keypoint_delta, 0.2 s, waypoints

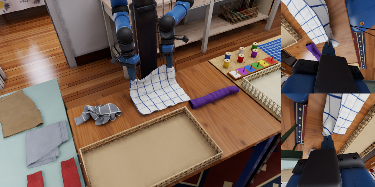R -91 726 865, 8 98 -17, 81 -16 -56, 2. L 104 726 953, 7 98 -17, 23 15 96, 2. Base. Camera 872, -5 70 72, 100 7 0

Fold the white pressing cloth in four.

R494516514500499501493501506 L494515514496500499498501508 B500500500
